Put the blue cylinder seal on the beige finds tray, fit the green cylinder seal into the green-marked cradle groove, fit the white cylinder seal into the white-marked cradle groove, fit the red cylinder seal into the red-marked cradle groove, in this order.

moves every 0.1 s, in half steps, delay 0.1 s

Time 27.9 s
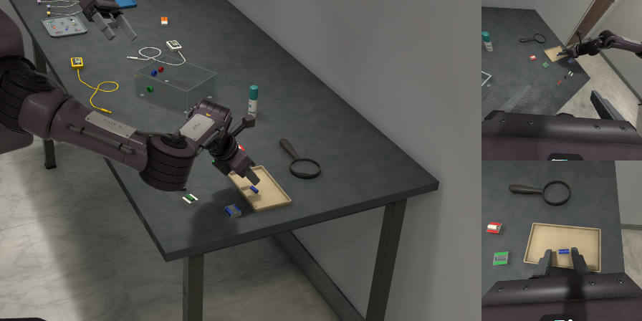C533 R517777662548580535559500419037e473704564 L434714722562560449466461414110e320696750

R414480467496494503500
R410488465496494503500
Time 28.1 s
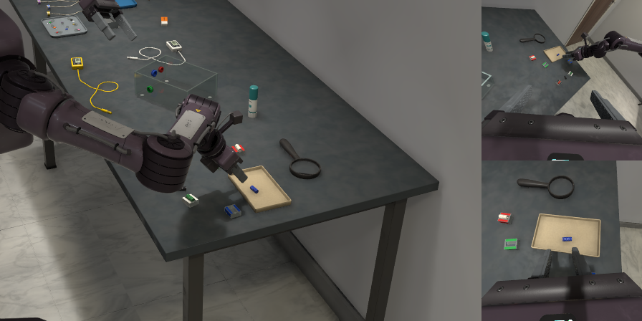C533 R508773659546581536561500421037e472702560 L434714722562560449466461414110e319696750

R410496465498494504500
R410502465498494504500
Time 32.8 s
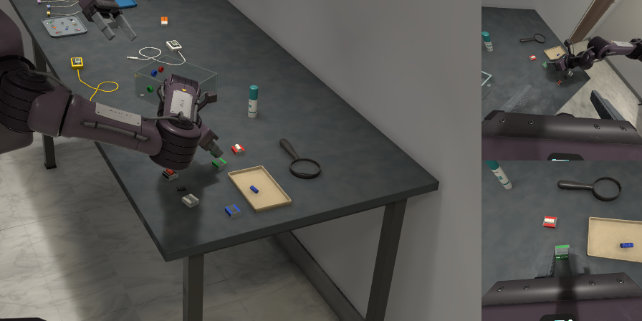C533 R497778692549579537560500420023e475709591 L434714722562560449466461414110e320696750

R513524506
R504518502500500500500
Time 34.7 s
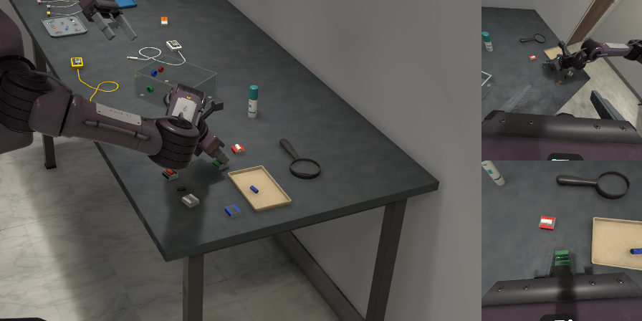C533 R500784694549579536560500420031e474711593 L434714722562560449466461414110e320696750

hold
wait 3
R499486497
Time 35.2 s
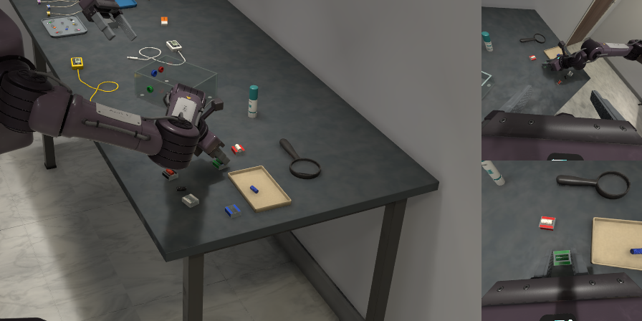C533 R500784694549579536560500420031e474711593 L434714722562560449466461414110e320696750

R501472503500504500506
R508460517501512498500
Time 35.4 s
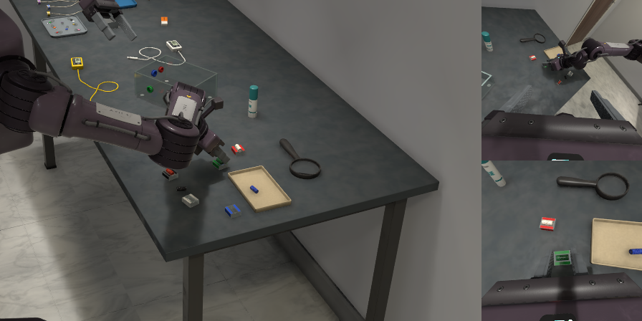C533 R500782694549579536559500420031e474711593 L434714722562560449466461414110e320696750

R516458536501520498500
R525472556502524496500
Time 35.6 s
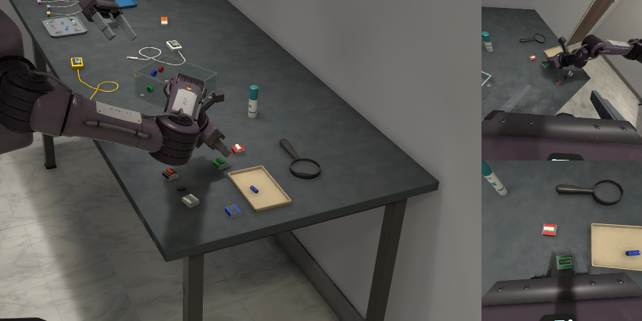C533 R502778697552579534555500416031e474710596 L434714722562560449466461414110e320696750

R529490565502526496500
R525506547502520496500
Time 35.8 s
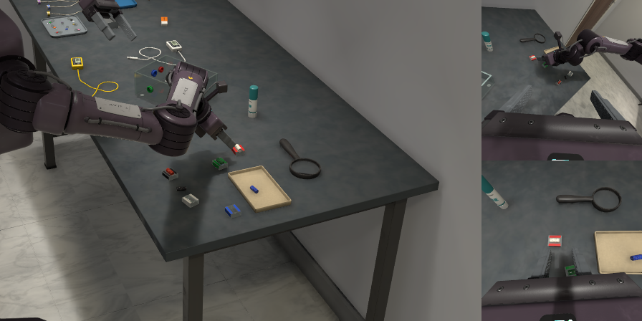C533 R505776704556578529547500411037e472710604 L434714722562560449466461414110e320696750

R515516525501512498500
R508512506
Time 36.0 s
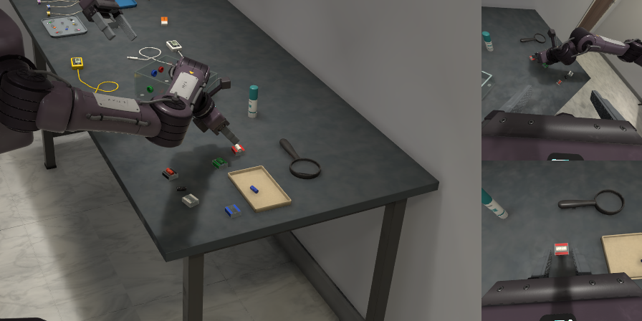C533 R507777709558577525540499409037e469710613 L434714723562560449466461414110e320696750

hold
R500498496503500499500
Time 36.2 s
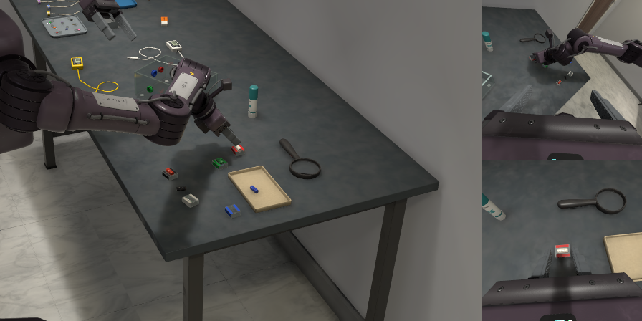C533 R508778709558577524539499408037e468711615 L434714722562560449466461414110e320696750

hold
hold
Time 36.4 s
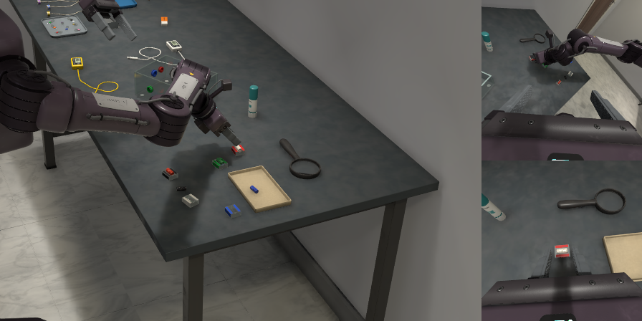C533 R508778709559577525539500408037e468711615 L434714722562560449466461414110e320696750

R510514502
R519528507
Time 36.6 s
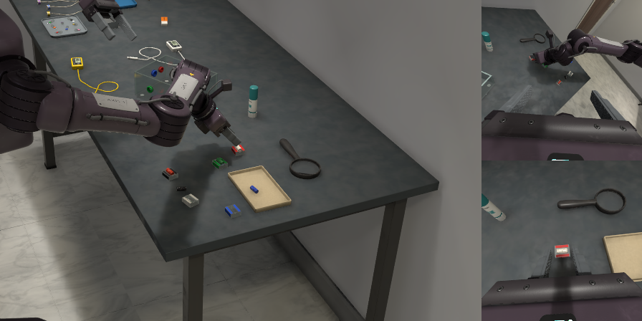C533 R508779710559577525539500408037e468711615 L434714722562560449466461414110e320696749

R519528507
R515518505
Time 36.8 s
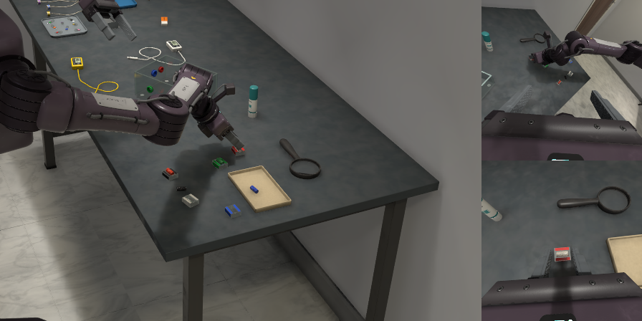C533 R511783711559577525539500408037e467711616 L434714722562560449466461414110e319696750

R508508502
R502502496
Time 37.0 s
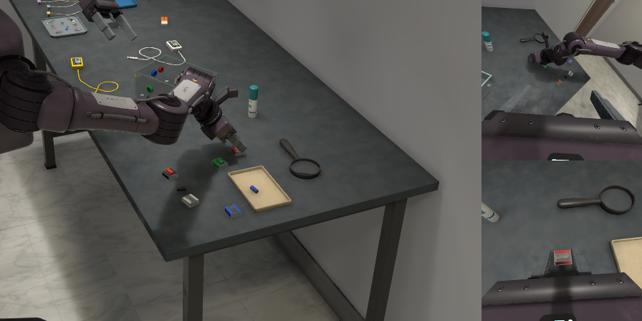C533 R512784711559577525539500408037e467712618 L434714722562560449466461414110e320696750

R500498496
R500498496500500500482
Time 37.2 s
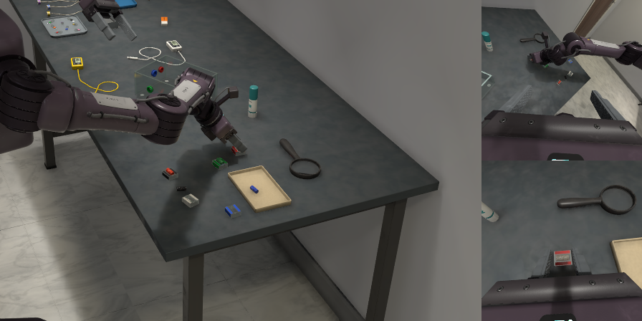C533 R512785711559577525539500408037e466712618 L434714722562560449466461414110e320696750

hold
hold
hold
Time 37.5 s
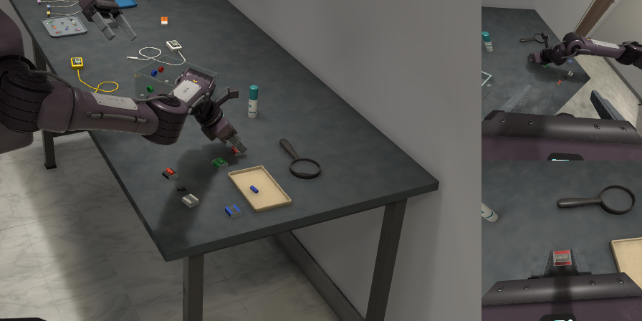C533 R512785711559577525539500408037e466712618 L434714722562560449466461414110e320696750

hold
hold
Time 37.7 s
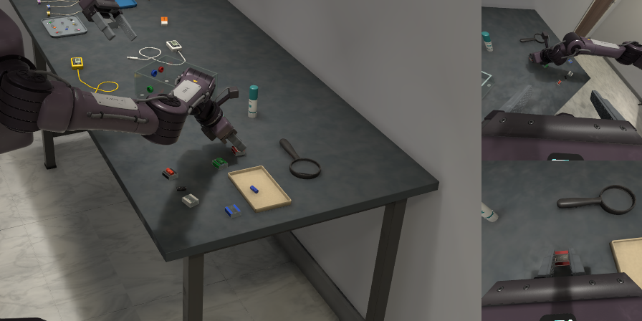C533 R512785711559577525539500408023e466712618 L434714722562560449466461414110e320696750

hold
R499498497500500500495
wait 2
R497484496
R497470492500498500500
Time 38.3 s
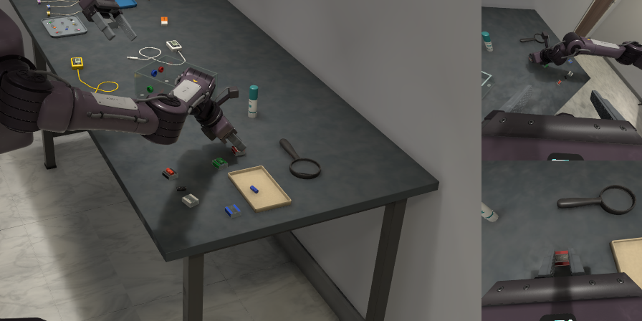C533 R512785711559577525539500408023e466712618 L434714722562560449466461414110e320696750

R489458475499496502500
R477452459499492502500
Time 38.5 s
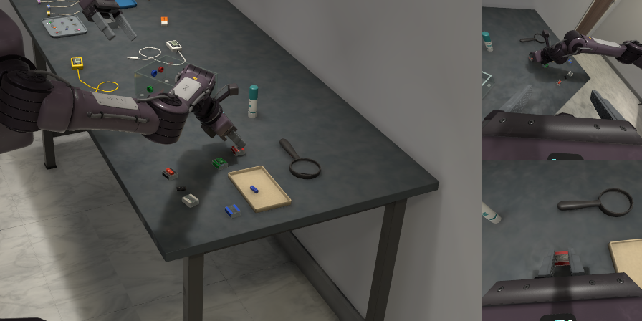C533 R512781711559577525540500408023e467711617 L434714722562560449466461414110e320696750

R466456436498490504500
R458466419497488505500e525492423
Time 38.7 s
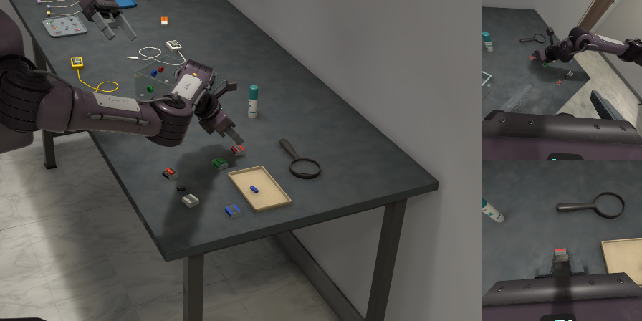C533 R510776707557577527543500409023e470710611 L434714722562560449466461414110e320696750

R455478413497488505500e522488420
R451486411496488505500e516494419
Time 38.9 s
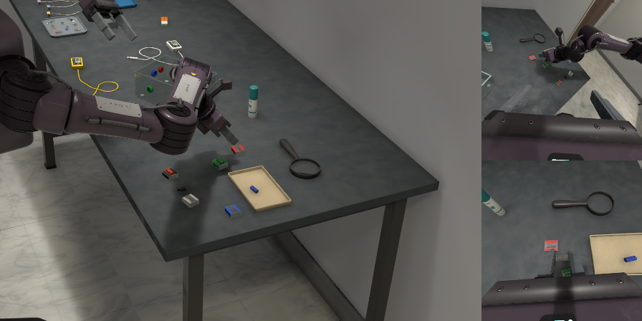C533 R506772698555578529547500412023e473709602 L434714722562560449466461414110e319696750

R451492411496488505500
R452494409498488504500
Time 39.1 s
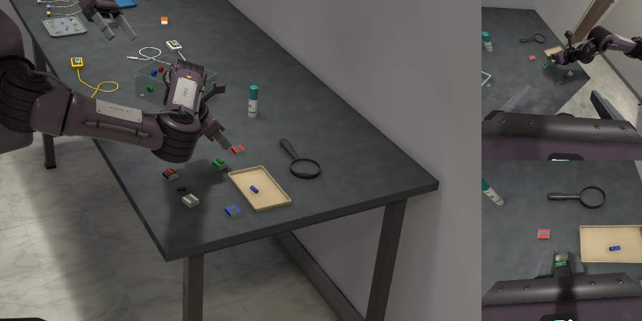C533 R500771689552580531551500414023e475708592 L434714722562560449466461414110e319696750

R450498408498488504500
R450502408496488505500
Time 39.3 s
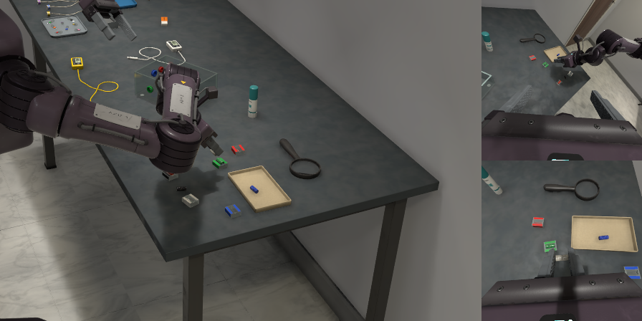C533 R495770679550580532555500416023e475707582 L434714722562560449466461414110e319696749

R452506409496488505500
R454510410497488505500
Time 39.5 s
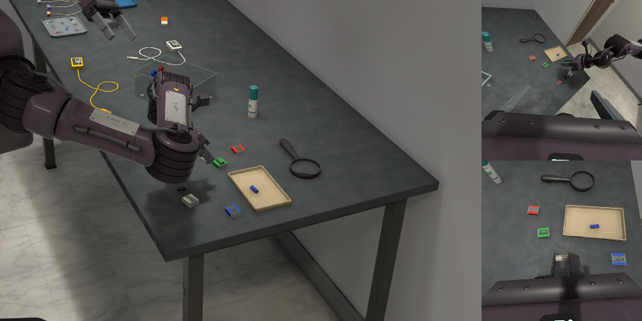C533 R490770669548581534558500419023e475707573 L434714722562560449466461414110e319696750

R454518414497488505500
R460524424498490504500
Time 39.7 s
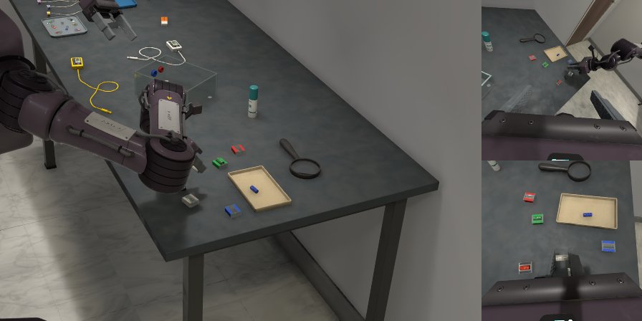C533 R485771660545582535562500422023e472705562 L434714722562560449466461414110e320696750

R475530451499494502500
R491530476
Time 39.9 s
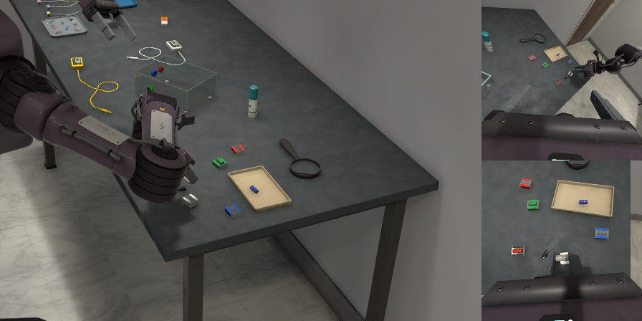C533 R480774651542583536565500424023e469704553 L434714722562560449466461414110e320696750

R499520493
hold
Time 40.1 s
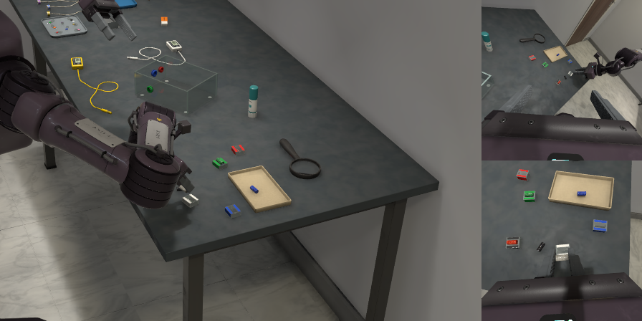C533 R479777648541583536566500425023e467704550 L434714722562560449466461414110e320696750

hold
hold
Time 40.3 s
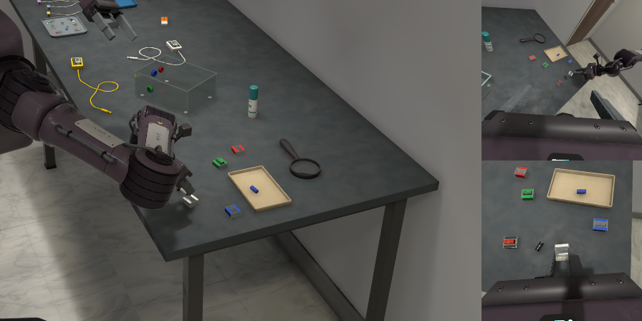C533 R480778649541584536566500425023e467704549 L434714722562560449466461414110e320696750

hold
hold
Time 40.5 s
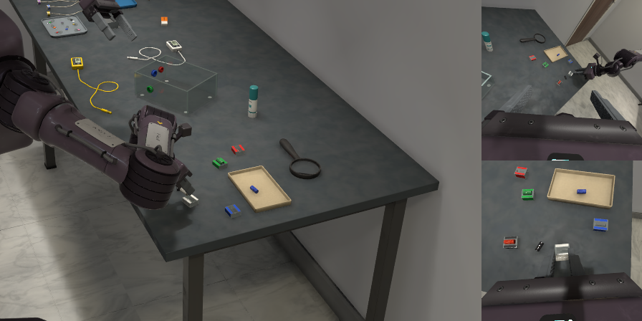C533 R479778648541583536566500425023e467704549 L434714722562560449466461414110e320696750

R510510507
R519522516500498500500
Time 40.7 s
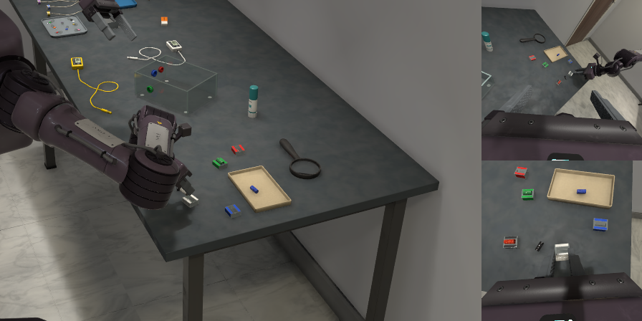C533 R479778648541583536566500425023e467704549 L434714722562560449466461414110e320696750

R516526514
R508524506500500500500
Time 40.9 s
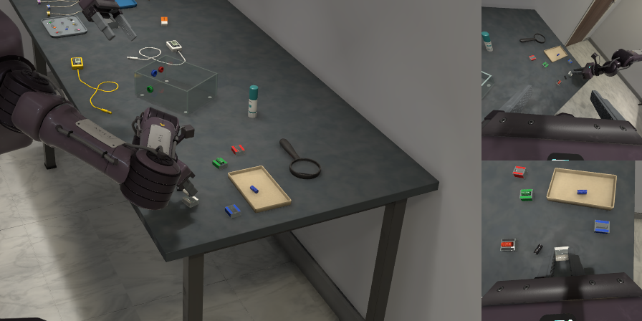C533 R482780650541584536566500425023e467705551 L434714722562560449466461414110e320696750

R502516501
R500508500
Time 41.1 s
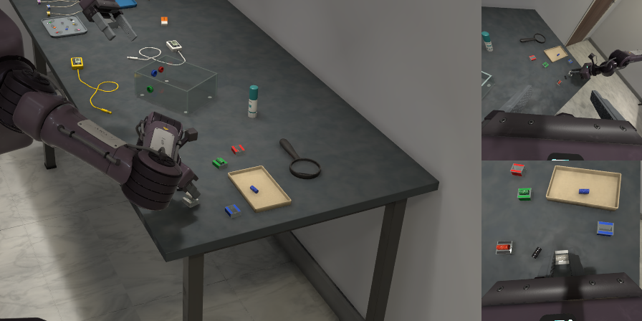C533 R483783651541584536566500425023e467706551 L434714722562560449466461414110e320696750

R498504499
hold
